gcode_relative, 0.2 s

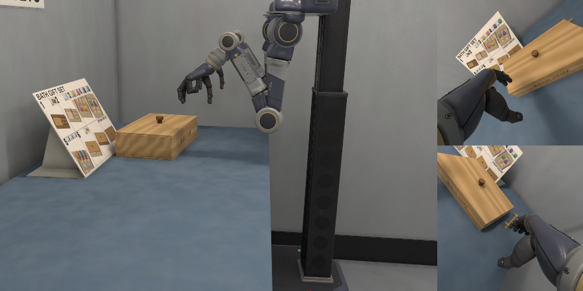R 360 -212 212, 0 0 -100, 97 26 0, 80, tips 15 0 124, 21 94 126, 4 94 125, -12 95 122, -27 92 108. L 380 169 212, 0 1 -100, -100 1 0, 80, tips 15 1 125, 24 -94 126, 6 -94 126, -10 -40 66, -21 -39 59. Base. Camera 194 1793 475, 6 -96 -26, -100 -7 2

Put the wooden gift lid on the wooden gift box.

M2
